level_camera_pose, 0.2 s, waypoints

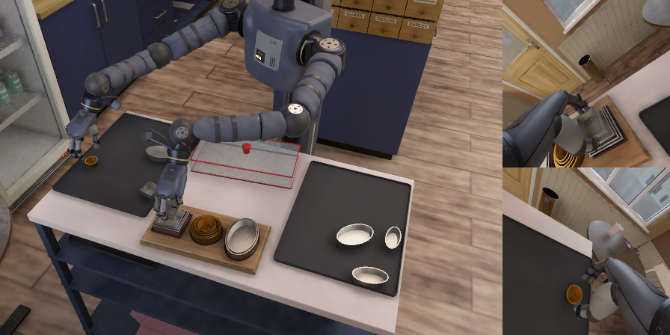R -519 969 1126, 0 100 0, -56 0 -83, 47, tips 15 16 125, 24 78 125, 6 79 125, -10 40 66, -21 39 59. L -216 946 860, 0 100 0, 29 0 96, 50, tips 16 -14 124, 24 -79 125, 6 -79 125, -10 -43 55, -22 -42 51. Base. Camera 1039, 1 68 74, 100 -2 0
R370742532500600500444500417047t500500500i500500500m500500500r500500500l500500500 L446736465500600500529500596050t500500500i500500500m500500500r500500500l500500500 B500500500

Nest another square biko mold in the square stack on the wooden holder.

R370742532500600500444500417051t500497500i501501500m500501500l500500501 L446736465500600500529500596035t501487498i499506499m500506499
